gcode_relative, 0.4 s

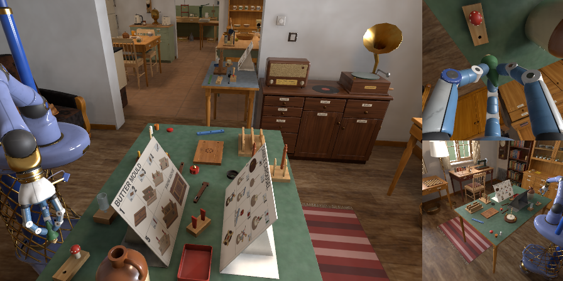R 430 -513 208, 18 -22 -96, 61 -74 29, 14, tips 0 -15 146, 13 8 147, -13 7 146. Base. Camera 939 -1001 801, -8 87 -49, 99 10 1

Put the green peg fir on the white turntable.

G91 G1 X8.2 Y90.1 Z42.8 A0.2 B0.2 C5.6 S0.0
